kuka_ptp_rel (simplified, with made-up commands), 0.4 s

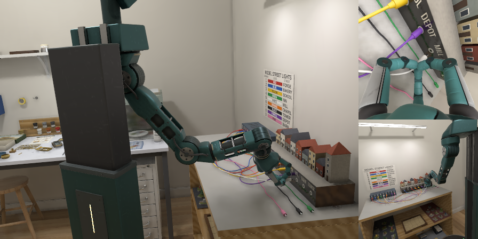R joints 71 30 76 37 -98 43, 347 -505 42, 33 -53 -78, -52 -79 31, 1, tips 0 -10 137, 5 3 134, -9 5 137. Torso joints 666. Base. Camera -766 -664 572, 85 47 -24, 47 -88 -7

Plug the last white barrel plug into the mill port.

PTP_REL {A1 -0.07, A2 0.73, A3 -1.85, A4 -0.10, A5 0.91, A6 -0.60}
GRIP(0.0)
SET_thumb({thumb_x 0.0, thumb_y -2.0, thumb_z 3.0})
SET_index({index_x 3.0, index_y 2.0, index_z 3.0})
SET_middle({middle_x -2.9, middle_y 2.0, middle_z 4.1})
